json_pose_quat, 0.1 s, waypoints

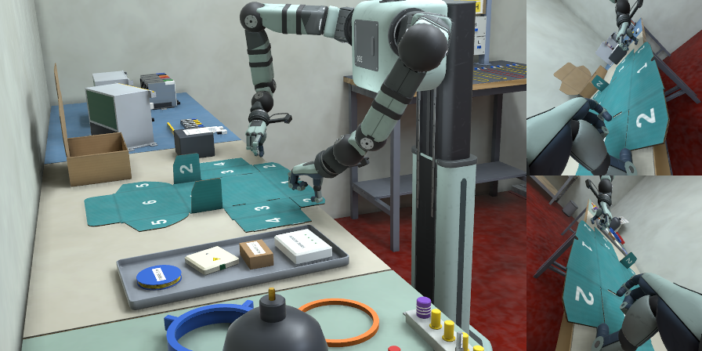R 382 -210 28, 15 28 -95, 47 83 32, 31, tips 13 9 91, 13 70 91, 5 37 62, -9 34 55. L 382 174 26, 17 -26 -95, -49 82 -31, 32, tips 13 -9 91, 13 -70 92, 5 -36 62, -8 -34 56. Base. Camera 871 1570 537, -26 -92 -29, -96 29 -5
{"right": {"position": [0.382, -0.210, 0.028], "rotation": [0.036, 0.250, 0.955, 0.156], "gripper": 0.031, "thumb": [0.013, 0.009, 0.091], "index": [0.013, 0.070, 0.091], "middle": [0.005, 0.037, 0.062], "ring": [-0.009, 0.034, 0.055]}, "left": {"position": [0.382, 0.174, 0.026], "rotation": [0.046, -0.264, 0.952, -0.148], "gripper": 0.032, "thumb": [0.013, -0.009, 0.091], "index": [0.013, -0.070, 0.092], "middle": [0.005, -0.036, 0.062], "ring": [-0.008, -0.034, 0.056]}, "base": [0.000, 0.000, 0.000]}

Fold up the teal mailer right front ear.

{"right": {"rotation": [0.036, 0.252, 0.955, 0.155], "gripper": 0.032, "index": [0.013, 0.070, 0.092], "middle": [0.005, 0.036, 0.063]}, "left": {"position": [0.381, 0.172, 0.026], "rotation": [0.046, -0.263, 0.952, -0.149], "index": [0.012, -0.070, 0.092], "middle": [0.005, -0.036, 0.063]}}
